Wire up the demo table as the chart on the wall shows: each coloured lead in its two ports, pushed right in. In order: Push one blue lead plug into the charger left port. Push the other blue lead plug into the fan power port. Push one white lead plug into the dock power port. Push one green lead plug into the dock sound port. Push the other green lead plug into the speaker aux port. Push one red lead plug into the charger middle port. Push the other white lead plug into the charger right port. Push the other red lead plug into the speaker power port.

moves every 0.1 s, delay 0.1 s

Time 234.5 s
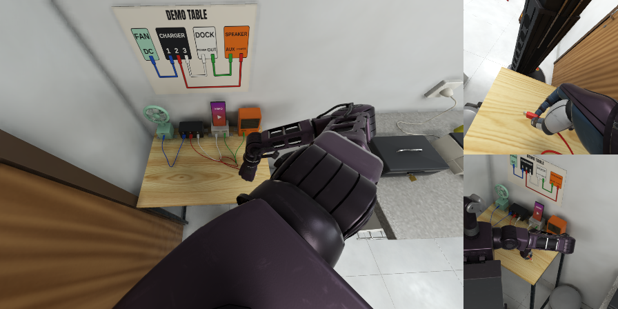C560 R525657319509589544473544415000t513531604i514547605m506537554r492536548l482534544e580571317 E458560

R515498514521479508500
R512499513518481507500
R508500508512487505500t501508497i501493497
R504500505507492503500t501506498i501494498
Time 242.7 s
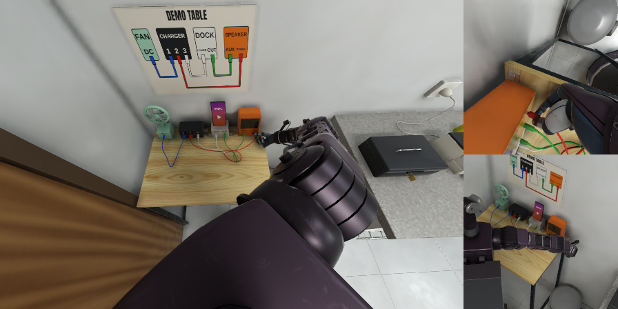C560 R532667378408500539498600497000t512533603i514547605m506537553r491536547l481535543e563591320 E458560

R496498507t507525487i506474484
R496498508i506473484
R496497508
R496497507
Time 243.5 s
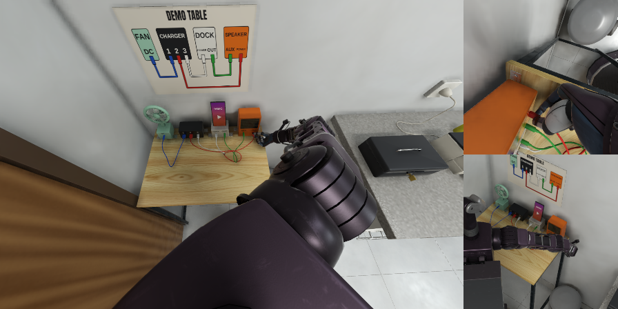C560 R532667379408500538498600497000t512533603i514547605m506537553r491536547l481535543e561591321 E458560

R499499503t505513495i503485494
R500501500t501500500i500499500
R502500499t500498500i499502500
R504499499t500496500i498504500
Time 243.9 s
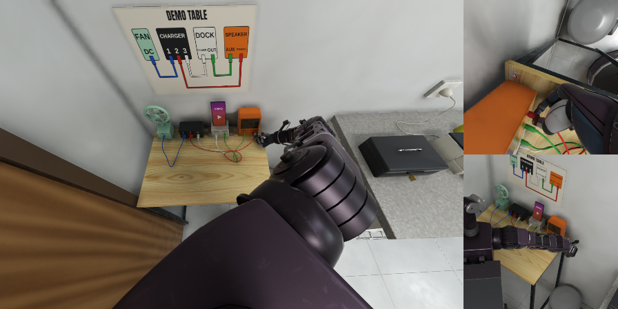C560 R532668378408499539498600497000t512532604i515548605m506537553r491536547l481535543e562591320 E458560

R506497496t500490500i498509500m500499502r500500501l500500501
R508494493t501489500i499510500m500498503r501497503l501498504
R508488490t501492501i499506500m500499507r500499503l500499503
R506483485m499500507r500498506l501498504
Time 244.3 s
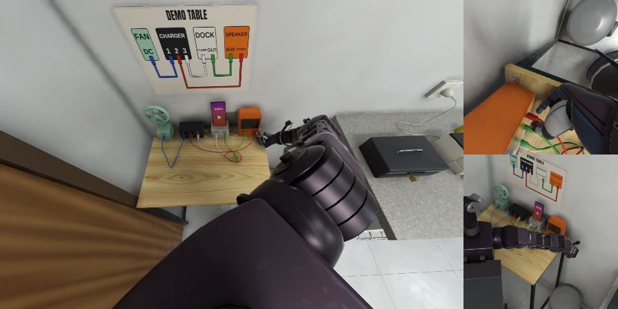C560 R535667376408499539498600498010t512524604i513555605m506536554r491536548l481535544e564589320 E458560

R504477476l500500503
R503472467r500500503
R501470458m500500502r500500502l500500501
R498472453r500500502l500500501
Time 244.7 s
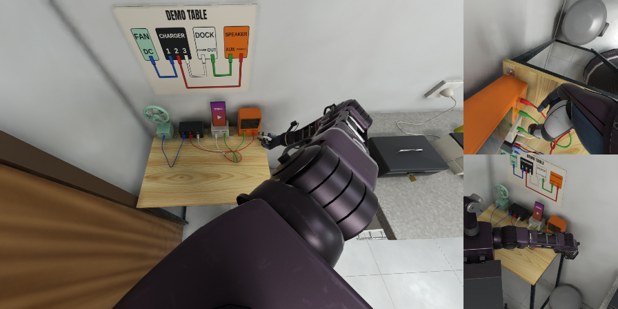C560 R537658367408499540498600498014t513520605i513558605m505536561r491534554l482534548e576574319 E458560

R497474452
R497475452
R498478457m500501500
R500481464
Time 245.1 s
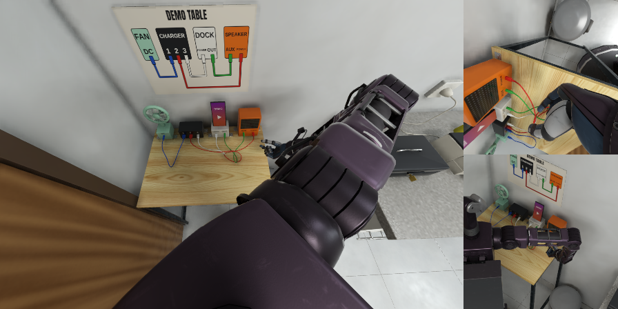C560 R537645345408500540499600497014t513520605i513558605m505536562r492534555l481534549e584555318 E458560

R500485473
R500489481
R500494490
hold
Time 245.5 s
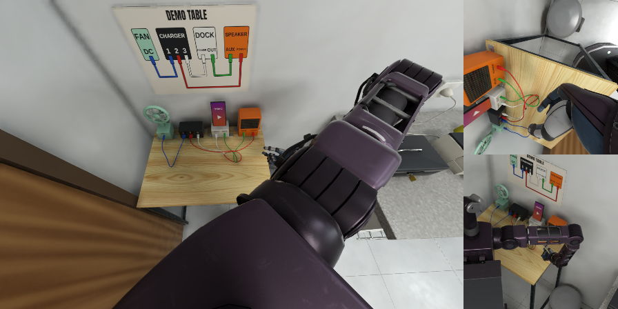C560 R537639335408500540499600497015t513520605i513558605m505537562r492534555l481534549e584550318 E458560

hold
hold
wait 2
R498500499
R497500500
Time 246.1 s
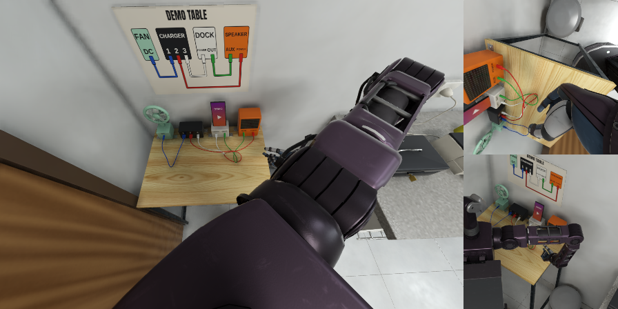C560 R537639334408499539498600498015t513520605i513558605m505537562r492534555l481534549e584550318 E458560

hold
hold
hold
hold
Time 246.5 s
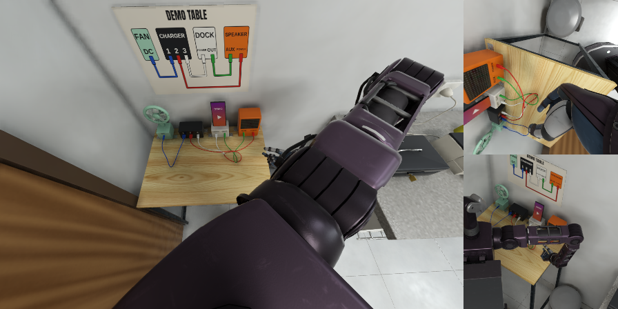C560 R537639334408499539498600497015t513520605i513558605m505537562r492534555l481534549e584550318 E458560

hold
hold
hold
hold
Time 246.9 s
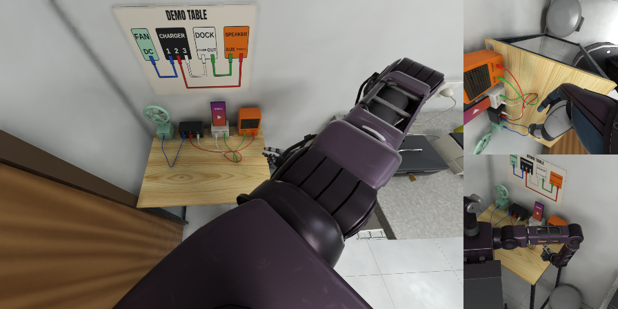C560 R537639334408499539498600497015t513520605i513558605m505537562r492534555l481534549e584550318 E458560

hold
hold
hold
hold
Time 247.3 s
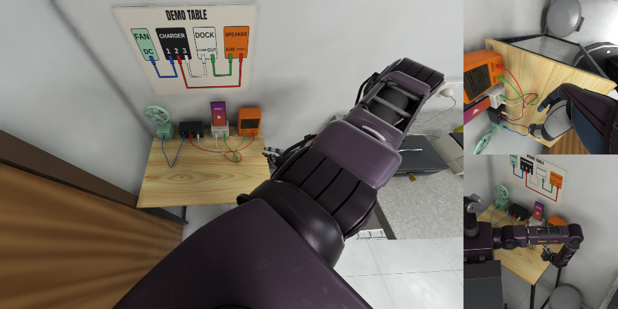C560 R537639334408499539498600497015t513520605i513558605m505537562r492534555l481534549e584550318 E458560

done
